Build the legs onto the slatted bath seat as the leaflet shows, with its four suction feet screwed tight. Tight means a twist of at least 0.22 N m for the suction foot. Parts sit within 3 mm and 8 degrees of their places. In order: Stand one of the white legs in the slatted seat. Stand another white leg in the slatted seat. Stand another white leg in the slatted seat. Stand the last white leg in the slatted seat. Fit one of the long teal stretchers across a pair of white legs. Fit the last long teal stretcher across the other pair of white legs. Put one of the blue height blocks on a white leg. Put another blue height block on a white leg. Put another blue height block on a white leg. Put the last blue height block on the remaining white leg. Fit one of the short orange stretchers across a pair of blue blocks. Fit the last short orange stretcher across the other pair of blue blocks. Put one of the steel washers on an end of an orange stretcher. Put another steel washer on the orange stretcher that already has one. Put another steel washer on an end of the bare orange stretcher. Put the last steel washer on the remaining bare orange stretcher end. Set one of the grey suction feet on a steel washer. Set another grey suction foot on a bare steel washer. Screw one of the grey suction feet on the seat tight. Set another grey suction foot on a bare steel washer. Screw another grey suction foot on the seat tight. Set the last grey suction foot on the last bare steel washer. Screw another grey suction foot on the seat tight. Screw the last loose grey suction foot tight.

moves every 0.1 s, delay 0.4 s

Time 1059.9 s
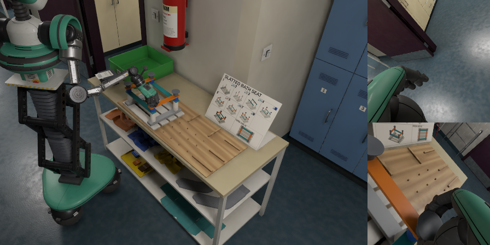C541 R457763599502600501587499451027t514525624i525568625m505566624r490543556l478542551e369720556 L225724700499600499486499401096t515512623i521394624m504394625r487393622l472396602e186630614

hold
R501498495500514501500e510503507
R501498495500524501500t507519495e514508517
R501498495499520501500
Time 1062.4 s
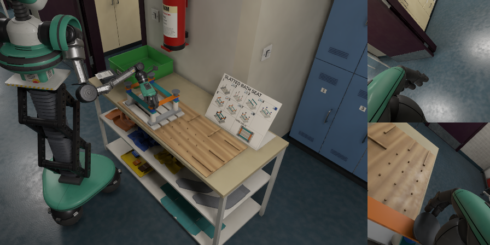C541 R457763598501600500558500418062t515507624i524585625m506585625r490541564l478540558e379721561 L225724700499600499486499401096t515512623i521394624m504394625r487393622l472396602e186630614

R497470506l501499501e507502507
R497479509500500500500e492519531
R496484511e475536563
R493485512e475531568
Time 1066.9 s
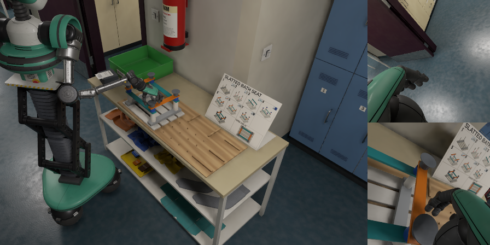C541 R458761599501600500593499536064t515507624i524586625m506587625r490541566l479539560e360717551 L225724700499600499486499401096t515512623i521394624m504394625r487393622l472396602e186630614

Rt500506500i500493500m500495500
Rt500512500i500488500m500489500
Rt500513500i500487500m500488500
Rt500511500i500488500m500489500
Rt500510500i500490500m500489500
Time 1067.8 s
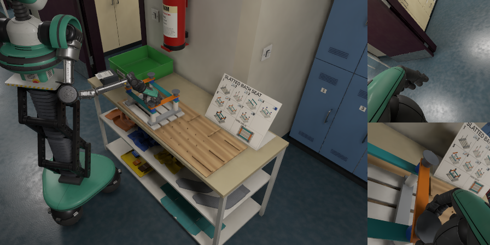C541 R458763599501600500593499536035t515520625i524569625m506571625r490541566l479539560e359717552 L225724700499600499486499401096t515512623i521394624m504394625r487393622l472396602e186630614

Rt502521496i499490498m500494498r500500497l500500497
R500499500500503500500t502521495i499490497m500493497e501499499
R501499499500509500500i498488497m500492497r500500497l501500497e501499498
R501498499500510500500r500500497e502499498
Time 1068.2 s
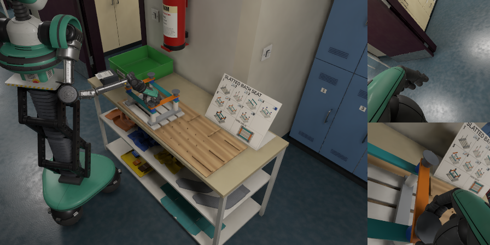C541 R458763599501600500593499536032t515520624i524568625m506567625r490541566l479539559e359717552 L225724700499600499486499401096t515512623i521394624m504394625r487393622l472396602e186630614

Ri498490498l501501498
R501498499t505519496r500500497l500500498
hold
Rr500500497l500500498
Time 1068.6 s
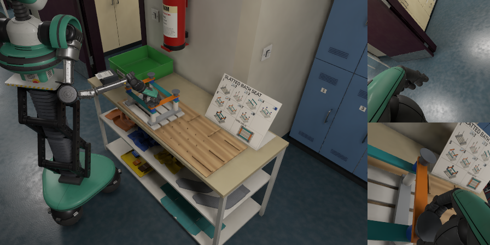C541 R457763599501600501596499528029t513523624i524567625m507566624r490541562l479539555e359717551 L225724700499600499486499401096t515512623i521394624m504394625r487393622l472396602e186630614

R501498499499512501500e502501502
R501499499499530501500e504506509
R501498499500534500500t506519496i498489498r499501498l500501499e504510513
R501497499500521499500
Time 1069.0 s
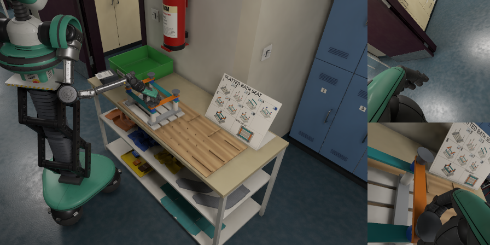C541 R457763599501600501596499527029t513522624i524567625m507566624r491540559l479540553e359717551 L225724700499600499486499401096t515512623i521394624m504394625r487393622l472396602e186630614

Rt510519496m499494498l500501499
hold
Rt511519496i497489497r500502499l500501499
Rt506510499i498494499m500498500r500501500
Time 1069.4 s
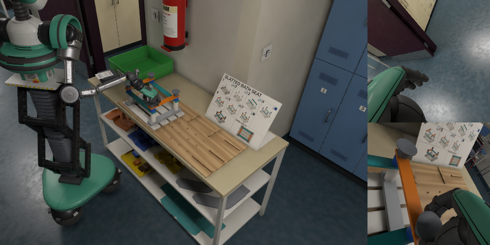C541 R457763599501600501600499495027t510523623i525567625m506565624r490541557l479540552e360719554 L225724700499600499486499401096t515512623i521394624m504394625r487393622l472396602e186629614

Rt499500500i500499500m501500500r500499500l500500501
Rt500499500i500501500m501501500l500499501
R501498499t500499500i500501500m500502500r500499500
Rt501500500i499502500m500503500
Rt501499500i500502500m500504500
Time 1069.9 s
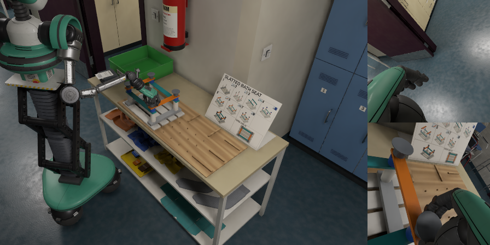C541 R458763598501600500600499493028t510523624i525567625m506564624r490542556l478542551e360719555 L225724700499600499486499401096t515512623i521394624m504394625r487393622l472396602e186629614

Rt503493500i500511500m500511501r500500502l501500502
Rt504486500i499516500m500516501r500499506l501499503
Rt505486500m500514501r500500505
Rt503494500i499506499m500509500r500500503l501499505
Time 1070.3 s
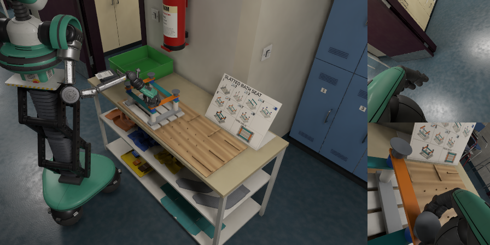C541 R458763598501600500600499492034t510519624i525570626m506567624r490541557l478541552e360720555 L225724700499600499486499401096t515512623i521394624m504394625r487393622l472396602e186630614

Rt501501500i499501500r500500502
Rr500500502l500500504
R500495500r500500502l500500502
R500486500r500500502
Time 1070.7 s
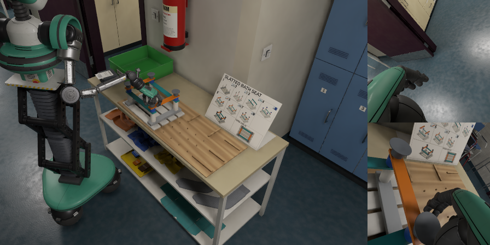C541 R458763598501600500600499492061t514507624i525584626m506582625r490540561l478540554e360720555 L225724700499600499486499401096t515512623i521394624m504394625r487393622l472396602e186630614

R500473500r500500502
R501461500
R498455506
R493457514e517497498
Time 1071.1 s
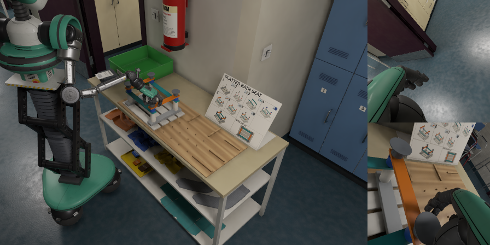C541 R458762598501600500600499492062t515508624i524585626m506585625r490540564l479539559e360720555 L225724700499600499486499401096t515512623i521394624m504394625r487393622l472396602e186630614

R487466525e518501503
R482477535500500501500e518503507
R481487537e521499503
R485491530e523492496
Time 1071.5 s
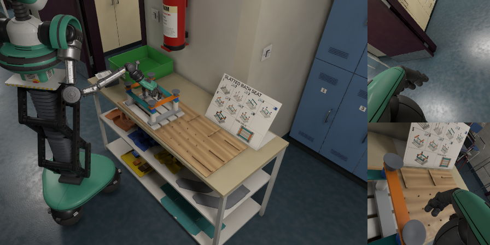C541 R457746600502600500600498492062t515508624i524585626m506585625r490540566l479539559e365718553 L225724700499600499486499401096t515512623i521394624m504394625r487393622l472396602e186630614

R491495518e518492494
R496498508
hold
R500500500
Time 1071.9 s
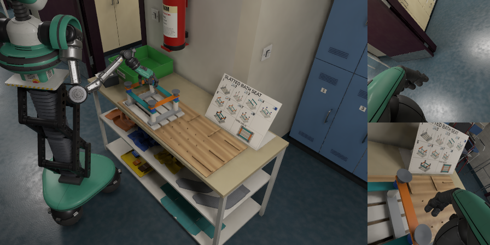C541 R451737611501600500600499492062t515508624i524585626m506585625r490540566l479539559e370718554 L225724700499600499486499401096t515512623i521394624m504394625r487393622l472396602e186629614

hold
hold
hold
hold
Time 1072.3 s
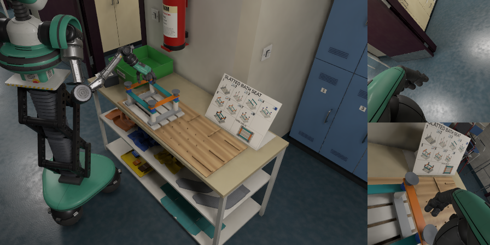C541 R449736616501600500600499492062t515508624i524585626m506585625r490540566l479539559e375716553 L225724700499600499486499401096t515512623i521394624m504394625r487393622l472396602e186630614

hold
hold
hold
hold
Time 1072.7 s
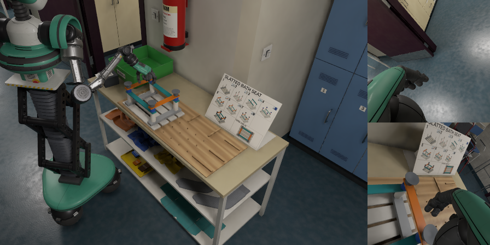C541 R449736616501600500600499492062t515508624i524585626m506585625r490540566l479539559e375717553 L225724700499600499486499401096t515512623i521394624m504394625r487393622l472396602e186630614

hold
hold
hold
hold
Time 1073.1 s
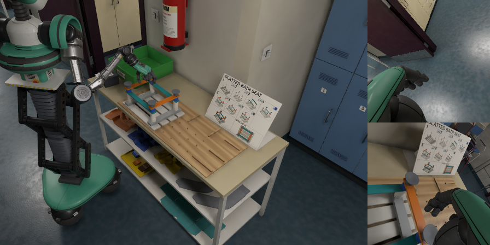C541 R449736616501600500600499492062t515508624i524585626m506585625r490540566l479539559e375717553 L225724700499600499486499401096t515512623i521394624m504394625r487393622l472396602e186630614

done
